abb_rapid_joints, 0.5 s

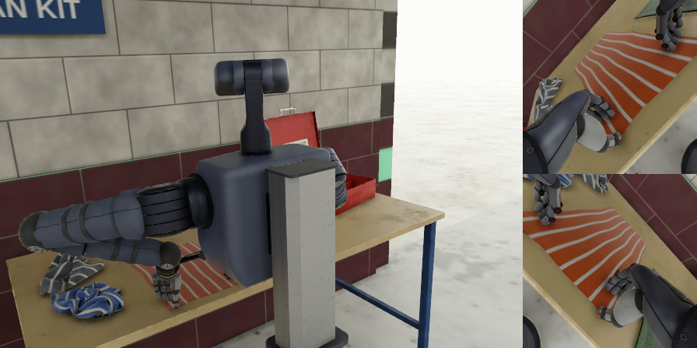R joints 49 46 -95 134 8 -79 83, 361 -104 15, 0 0 -100, 97 23 0, 32, tips 15 24 124, 21 70 125, 4 71 125, -13 71 121, -28 73 109. L joints 77 42 -125 134 11 -71 102, 363 112 16, 0 0 -100, -96 27 0, 32, tips 15 -23 125, 21 -70 125, 4 -70 125, -12 -71 122, -28 -73 109. Torso joints 729. Base. Camera -733 539 697, 79 -56 -25, -58 -81 -4
T_ROB_R: MoveAbsJ [48.8,46.5,-95.1,133.6,8.2,-78.6,82.5], vmax, fine, tool0;
T_ROB_R: g_MoveTo 32.0;
T_ROB_R: Set_thumb [15.1,23.5,124.0];
T_ROB_R: Set_index [21.0,70.4,125.2];
T_ROB_R: Set_middle [3.8,70.6,125.2];
T_ROB_R: Set_ring [-12.6,70.7,121.3];
T_ROB_R: Set_little [-27.9,72.6,109.0];
T_ROB_L: MoveAbsJ [76.9,41.6,-125.4,133.9,10.5,-71.4,102.4], vmax, fine, tool0;
T_ROB_L: g_MoveTo 32.4;
T_ROB_L: Set_thumb [15.1,-23.0,124.5];
T_ROB_L: Set_index [20.9,-70.4,125.2];
T_ROB_L: Set_middle [4.1,-70.4,125.4];
T_ROB_L: Set_ring [-12.4,-70.7,121.7];
T_ROB_L: Set_little [-27.5,-73.2,109.0];
Set_torso [729.4];
Set_base [0.0,0.0,0.0];

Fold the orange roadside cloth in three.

T_ROB_R: MoveAbsJ [48.6,46.4,-95.2,133.2,8.1,-78.3,82.5], vmax, fine, tool0;
T_ROB_R: g_MoveTo 31.8;
T_ROB_R: Set_thumb [15.1,24.2,124.5];
T_ROB_R: Set_index [21.0,70.6,125.4];
T_ROB_R: Set_middle [3.8,70.0,125.2];
T_ROB_R: Set_ring [-12.6,68.1,121.3];
T_ROB_R: Set_little [-27.9,70.0,109.0];
T_ROB_L: MoveAbsJ [76.4,41.7,-125.4,133.2,10.1,-70.9,102.3], vmax, fine, tool0;
T_ROB_L: g_MoveTo 31.0;
T_ROB_L: Set_thumb [15.0,-25.0,124.0];
T_ROB_L: Set_index [20.9,-70.5,125.7];
T_ROB_L: Set_middle [4.1,-70.3,125.4];
T_ROB_L: Set_ring [-12.4,-67.7,121.7];
T_ROB_L: Set_little [-27.5,-70.1,109.0];
